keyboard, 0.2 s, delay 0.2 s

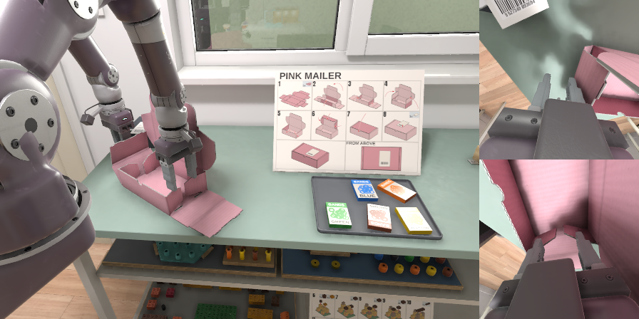R -166 451 650, 0 100 -2, 61 1 79, 59. L -366 448 818, 4 100 -1, 78 -4 -63, 31. Base. Camera 524, -2 52 85, 100 4 0

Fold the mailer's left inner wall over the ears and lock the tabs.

R> z2 L> d10 r3 s8 i1 j1
